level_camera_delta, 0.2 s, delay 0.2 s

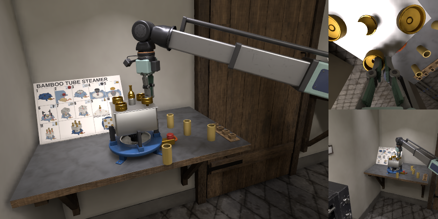R -67 191 779, 0 100 1, 48 -1 88, 7. Base. Camera 430, -2 31 95, 100 5 0

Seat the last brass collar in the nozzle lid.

R500513500500500500493 B500500500
